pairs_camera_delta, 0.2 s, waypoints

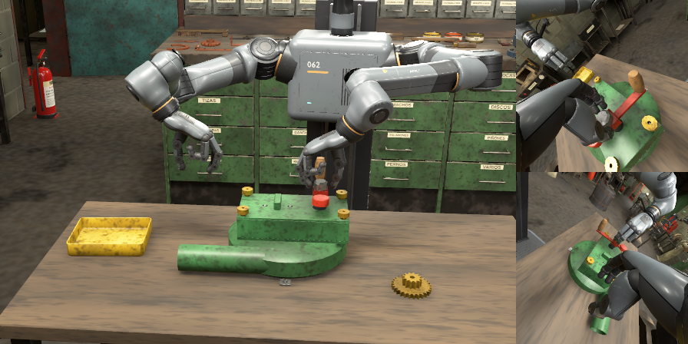R -142 -16 1508, -1 93 37, 100 4 -7, 50, tips 17 13 123, 27 80 125, 6 80 124, -13 40 67. L 144 20 1483, 0 92 38, 94 13 -30, 36, tips 17 -20 123, 26 -73 125, 6 -73 125, -13 -40 66. Base. Camera 763, 0 -93 -38

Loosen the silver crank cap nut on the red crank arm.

R: position x=+0 y=-1 z=-1 rotation rx=+0.2 ry=+0.8 rz=+0.4 grip=+1 thumb thumb_x=+0 thumb_y=+0 thumb_z=+0 index index_x=+0 index_y=+0 index_z=+0 middle middle_x=+0 middle_y=+0 middle_z=+0 ring ring_x=+0 ring_y=-1 ring_z=+0 | L: position x=-2 y=+0 z=+0 rotation rx=+0.0 ry=+25.0 rz=+10.2 grip=-1 thumb thumb_x=+0 thumb_y=+1 thumb_z=+0 index index_x=+0 index_y=+0 index_z=+0 ring ring_x=+0 ring_y=+0 ring_z=-1 | base forward=+0 left=+0 turn_left=+0.0
